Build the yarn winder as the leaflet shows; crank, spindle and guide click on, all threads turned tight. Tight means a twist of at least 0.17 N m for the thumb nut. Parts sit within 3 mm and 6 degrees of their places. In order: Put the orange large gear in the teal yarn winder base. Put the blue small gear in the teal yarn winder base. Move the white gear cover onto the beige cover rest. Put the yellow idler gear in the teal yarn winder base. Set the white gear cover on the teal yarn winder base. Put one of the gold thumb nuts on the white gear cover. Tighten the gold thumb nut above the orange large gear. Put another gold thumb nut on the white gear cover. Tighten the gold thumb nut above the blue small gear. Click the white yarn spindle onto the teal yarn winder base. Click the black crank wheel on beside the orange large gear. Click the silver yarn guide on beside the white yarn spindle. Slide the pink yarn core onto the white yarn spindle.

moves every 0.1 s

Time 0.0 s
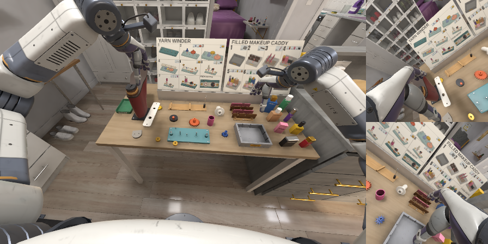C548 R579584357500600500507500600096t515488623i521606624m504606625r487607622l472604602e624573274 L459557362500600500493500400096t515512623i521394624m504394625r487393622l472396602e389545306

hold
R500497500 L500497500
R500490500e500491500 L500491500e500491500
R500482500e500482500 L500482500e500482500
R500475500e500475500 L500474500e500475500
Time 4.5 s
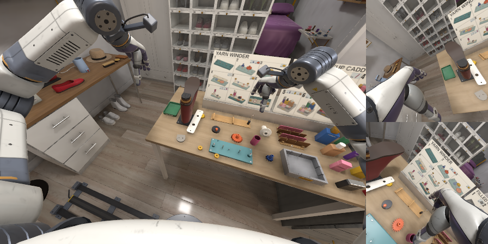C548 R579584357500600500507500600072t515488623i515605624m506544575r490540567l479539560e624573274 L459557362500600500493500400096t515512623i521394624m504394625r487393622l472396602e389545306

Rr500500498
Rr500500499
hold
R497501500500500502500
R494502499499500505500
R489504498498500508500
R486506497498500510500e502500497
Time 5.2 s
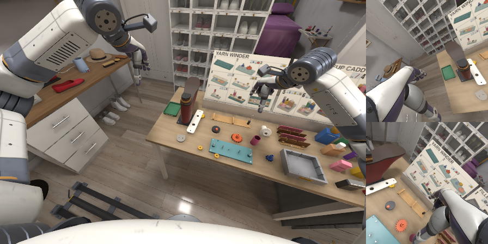C548 R577585356494600499507502600072t515488623i515605624m506543574r490540566l479539560e624574274 L459557362500600500493500400096t515512623i521394624m504394625r487393622l472396602e389545306

R482506496497500513500e503501495
R478506494496500516500e503501495
R474505492495501520500e502503495
R472505490493502522500e503504493
R469502489491502525500e502504494
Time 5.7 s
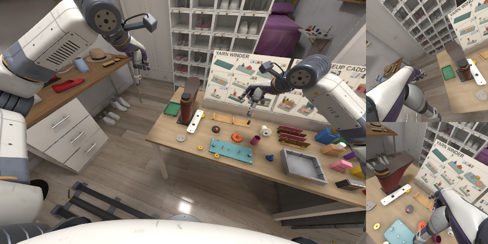C548 R564588353466594492507511599072t515488623i515605624m506543574r490540566l479539560e625575272 L459557362500600500493500400096t515512623i521394624m504394625r487393622l472396602e389545306

R467500488490503528500e503503493
R466496487488505531500e503504492
R466491487485507533500e503504492
R468486487482508535500e503503492
R470482488479509537500e504504490
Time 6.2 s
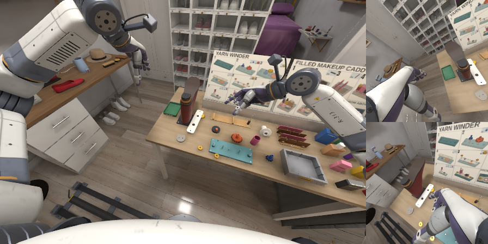C548 R546584346423560480504536593072t515488623i515605624m506543574r490540566l479539560e627577268 L459557362500600500493500400096t515512623i521394624m504394625r487393622l472396602e389545306

R475477490476511539500e504505489
R480472493473512541500e504504489
R487469498470513541500e504504489
R494468504467514542500e503505489
R502470510464515543500e503505488
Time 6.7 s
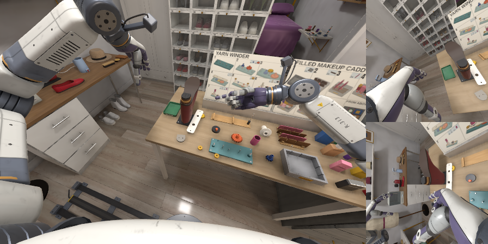C548 R536567344401488488483571568072t515488623i515605624m506543574r490540566l479539560e628579263 L459557362500600500493500400096t515512623i521394624m504394625r487393622l472396602e389545306

R511473516461515543500e504503488
R519478521458515544500e504503488
R526485526457515544500e503504488
R532491530456515545500e502504490
R536496533455515546500e502504491
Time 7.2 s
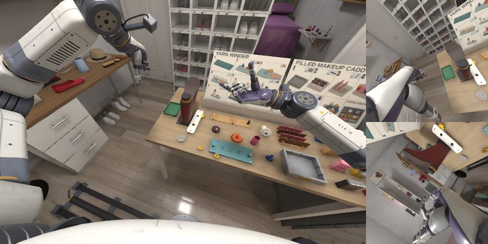C548 R547555357438434543437574523072t515488623i515605624m506543574r490540566l479539560e630580258 L459557362500600500493500400096t515512623i521394624m504394625r487393622l472396602e389545306

R538502534454514548500e500505495
R538510532455514548500
R538521529454513548500
R535531524454512547500
R530541518454511547500
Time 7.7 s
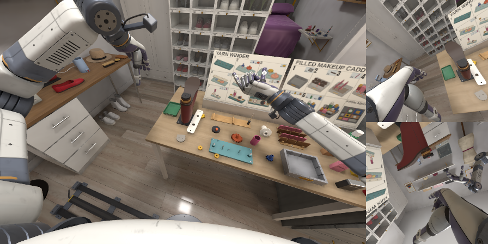C548 R569563374501468595401512505072t515488623i515605624m506543574r490540566l479539560e630582255 L459557362500600500493500400096t515512623i521394624m504394625r487393622l472396602e389545306

R523547510456511545500
R517552503456511544500e499507495
R510553496456510542500e499507495
R505554490456510540500e498506497
R503551487458512534500
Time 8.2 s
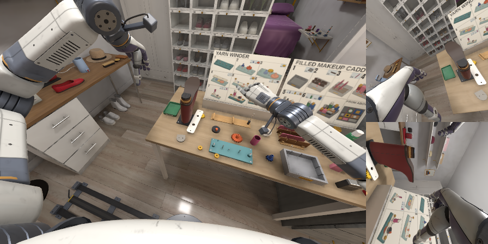C548 R577592375513550586419455538072t515488623i515605624m506543574r490540566l479539560e630585253 L459557362500600500493500400096t515512623i521394624m504394625r487393622l472396602e389545306

R504545489463513524500
R506537491469511514500e494509508
R506531491473509508500e493510509
R505527489476507505500e493509509
R503523487477506504500e493507509
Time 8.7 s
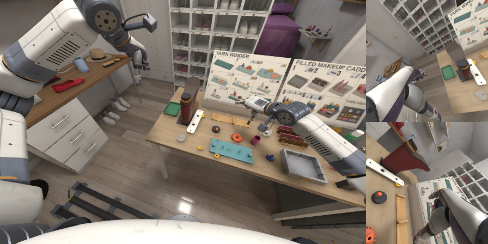C548 R579612368507588546441466573072t515488623i515605624m506543574r490540566l479539560e627589256 L459557362500600500493500400096t515512623i521394624m504394625r487393622l472396602e389545306

R501520486479505504500e493506509
R499517486480504504500e494506508
R498515486482503503500e495505508
R499512486484502502500e495504507
R498509487487501502500e496504505
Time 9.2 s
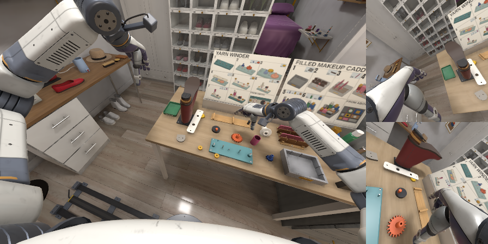C548 R579621360503599515447489584072t515488623i515605624m506543574r490540566l479539560e624591260 L459557362500600500493500400096t515512623i521394624m504394625r487393622l472396602e389545306

R498506489489501502500e496503504
R498505491491501502500e497503504
R499503493493501501500e498501503
R499503495495500501500e498502502
hold
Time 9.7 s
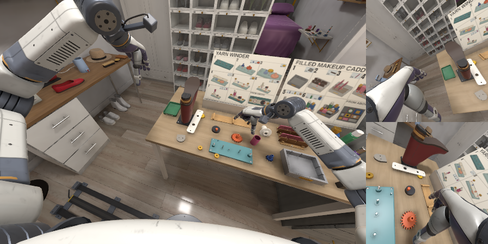C548 R578623355500600501449499586072t515488623i515605624m506543574r490540566l479539560e623593261 L459557362500600500493500400096t515512623i521394624m504394625r487393622l472396602e389545306

hold
R500500500
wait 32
R500510500500497500500t500508502i500486502
R500520500500493500500t500512502i500482502
R500529499500493500500t500512501i500485501
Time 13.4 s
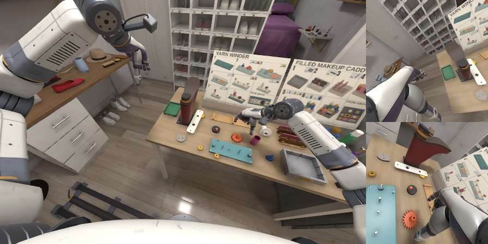C548 R578627355500600500445500583058t515495625i515593626m506543574r490540566l479539560e622594261 L459557362500600500493500400096t515512623i521394624m504394625r487393622l472396602e389545306

R500531500500494500500t500510500i500489500
R500528500t500509500i500489500
R499519500500498500500t500510500i500489500
R500510500t500510500i500488500
Rt500509500i500494500
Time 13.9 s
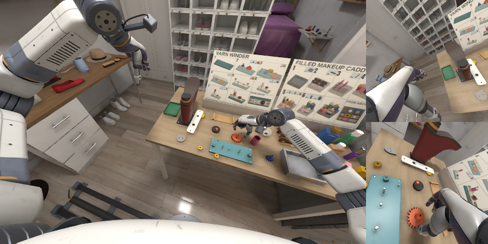C548 R578638354500600500440500580033t515511625i515574626m506543574r490540566l479539560e621597260 L459557362500600500493500400096t515512623i521394624m504394625r487393622l472396602e389545306

Rt500509500i500494500
Rt500509500i500496500
Rt500502499i500494499
Rt501514497i502484496m500500498r500500498l500500498
R500505499t500505499i500495499m500501500r500499500l500500499
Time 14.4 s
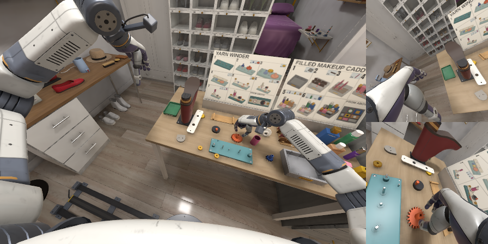C548 R578638354500600500440500580015t516523624i516563624m506543574r490540565l479539559e621597260 L459557362500600500493500400096t515512623i521394624m504394625r487393622l472396602e389545306

R500514499t500513497i501491497m500500498r500500498l500500498
R500521499t499498501i499509502m500500501r500500501l500500501
R500520500
R500514500
hold
